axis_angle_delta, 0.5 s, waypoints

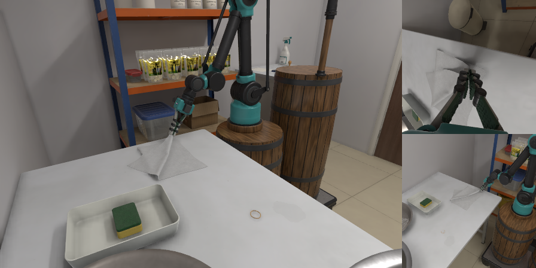R 640 -55 51, 50 -1 -87, -87 2 -50, 2. Camera 1024 942 498, -44 -81 -40, -87 49 -3

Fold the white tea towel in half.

position: -0.8 0.0 -1.9; rotation: -0.06 1.00 0.00 0.4; gripper: 0.5
